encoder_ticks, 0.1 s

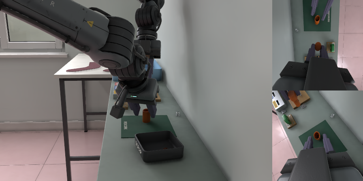R joints 5 24 -30 75 -43 -18 3, 409 -106 861, 25 59 -77, 92 -39 0, 37. L joints 47 24 -84 74 -53 -12 25, 420 35 919, -7 -40 -92, -98 18 0, 20. Torso joints 666. Base. Camera 348 -783 1110, 5 96 -27, 100 -5 0
2099,2319,1705,2896,1564,1846,2083,37,2588,2320,1092,2891,1447,1915,2337,20,666,0,0,2048

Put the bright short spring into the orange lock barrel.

2073,2320,1726,2956,1583,1798,2136,30,2588,2321,1092,2892,1447,1914,2337,0,666,0,0,2048
